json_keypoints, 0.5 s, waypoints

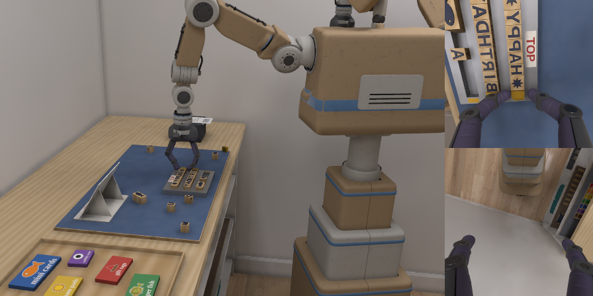R 346 -12 351, 0 0 -100, 0 100 0, 126, tips 0 -74 146, 0 74 147. L 33 593 43, 0 0 -100, 27 96 0, 23, tips 0 20 146, 0 -19 146. Base. Camera -1377 659 629, 93 -13 -35, -13 -99 2
{"right": {"points": [346.7, -11.4, 470.8, 346.5, -84.8, 351.0, 346.4, 61.3, 350.5], "thumb": [0.0, -74.4, 146.1], "index": [0.0, 73.7, 146.7]}, "left": {"points": [33.2, 593.1, 163.3, 38.9, 614.1, 43.3, 27.0, 572.6, 43.3], "thumb": [0.0, 20.5, 146.0], "index": [0.0, -19.4, 146.1]}, "base": [0.0, 0.0, 0.000]}

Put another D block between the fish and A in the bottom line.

{"right": {"points": [346.6, -11.6, 470.7, 346.5, -84.9, 350.9, 346.4, 61.2, 350.5]}, "left": {"points": [19.4, 592.1, 189.7, 27.5, 618.0, 69.7, 10.3, 566.5, 69.7], "thumb": [0.0, 25.4, 146.0], "index": [0.0, -24.9, 146.2]}}
